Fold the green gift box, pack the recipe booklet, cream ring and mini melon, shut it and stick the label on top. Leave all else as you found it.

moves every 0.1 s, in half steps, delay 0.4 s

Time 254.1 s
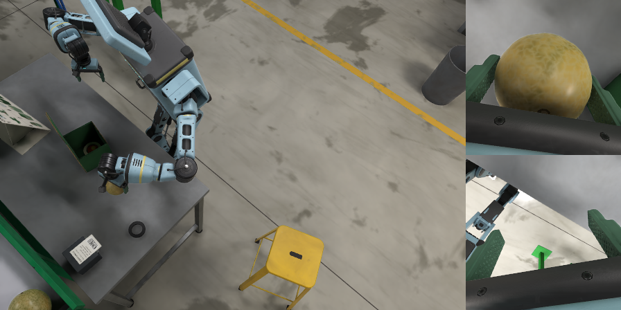C562 R357837522500600500400500493101e312800582 L399866397494600496414497551100e480822398

L447480582498536500500e428500509
L445480580498536502500e425496515
L447488578498538500500e425500519
R500500500 L445486576498538502500e425498523
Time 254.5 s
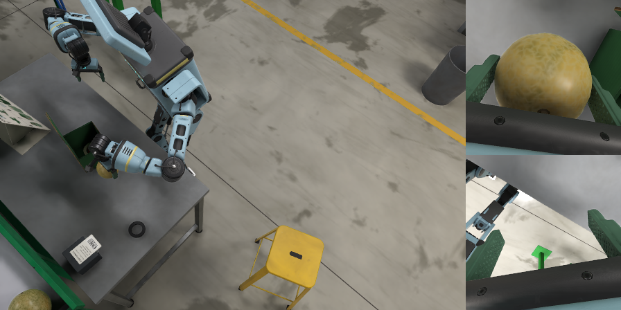C562 R357837522500600500400500493101e312800582 L388861415493600496431498573100e467823398

L443494576498536500500e423498527
L441498572498536500500e425498531
L439500572498538502500e427498535
L439506570500536502500e430500539
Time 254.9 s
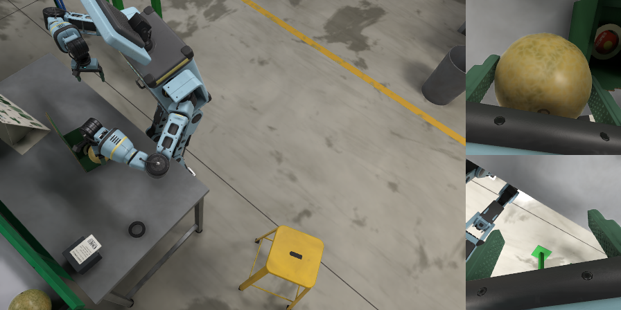C562 R357837522500600500400500493101e312800582 L377858432491600497454499589100e451822401

L437510570500536502500e430498543
L435514568498536502500
L440518562498534500500
L463510537500522500500
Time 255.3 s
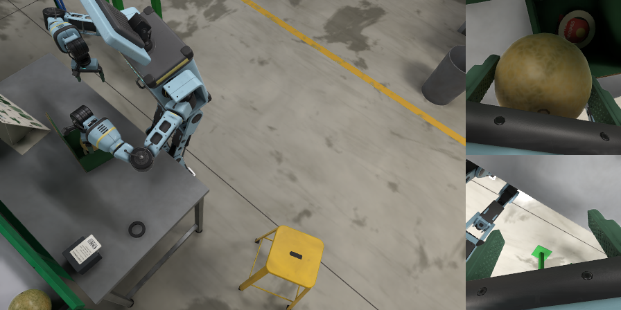C562 R357837522500600500400500493101e312800582 L365858446491600498477500597100e434822408

L488502512500508502500
L500496498
hold
hold
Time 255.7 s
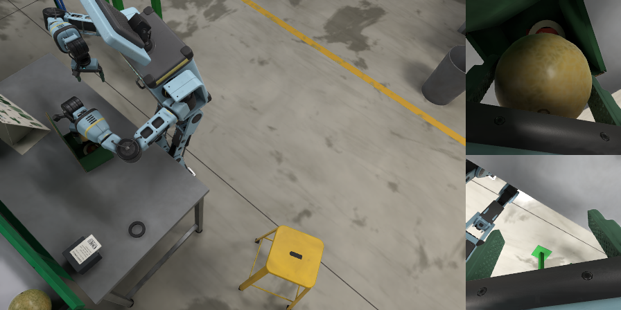C562 R357837522500600500400500493101e312800582 L351862461490600500506501600100e420822418

hold
L502536494502500490500
L504574490505502482500
L502586492507502482500
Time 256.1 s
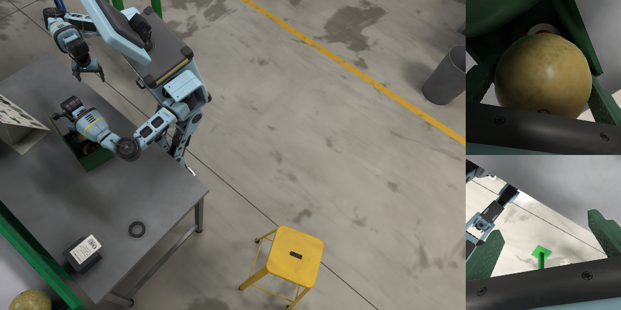C562 R357837522500600500400500493101e312800582 L350862461489599500507501600100e418823419

L500574496504500490500
L502568500504500496500
L502566504
L500562504502500500500e506526508
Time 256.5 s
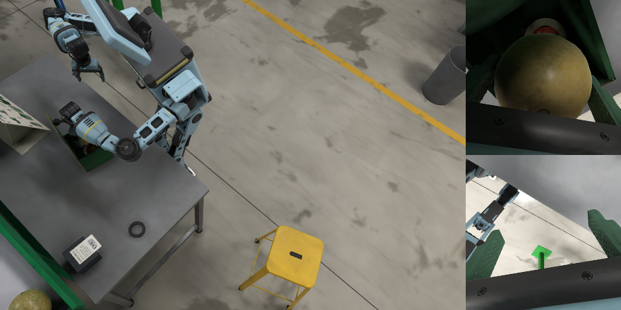C562 R357837522500600500400500493101e312800582 L351873460498600502508498600100e418826420

L500562504502500500500e506524508
L500564502504500500500e506528510
L500560504e506528510
L500534504502500500500e502516508
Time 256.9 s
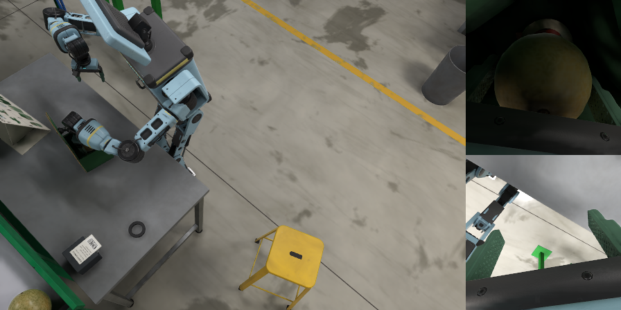C562 R357837522500600500400500493101e312800582 L351888461501600505508495600100e419834423

L500510500e500504502
hold
hold
L502500500500500500510
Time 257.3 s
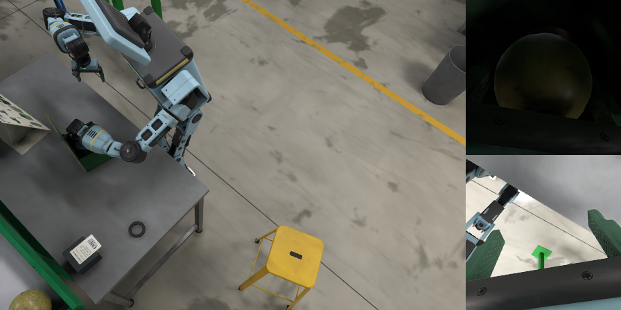C562 R357837522500600500400500493101e312800582 L350901461501600507508493599100e420840425

hold
hold
hold
hold
hold
